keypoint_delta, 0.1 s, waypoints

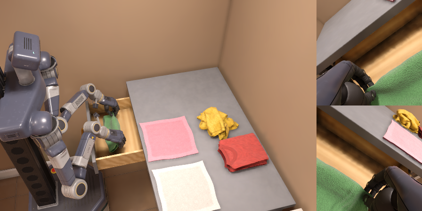R -225 1433 1065, -2 99 11, 97 0 23, 0, tips 17 44 122, 22 60 125, 4 58 124, -13 55 122, -28 57 109. L -274 1433 1273, 1 100 -5, -97 0 -23, 3, tips 17 -42 123, 20 -61 126, 4 -59 125, -13 -54 122, -27 -56 109. Base. Camera 2180, 0 73 68, 100 0 0

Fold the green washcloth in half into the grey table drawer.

R502500500496500499496501499t502521489i498483494m500493497r500499500l500501500 L501501501502499499494500497t502475488i500519493m500509496r500501500l500500500 B499500500
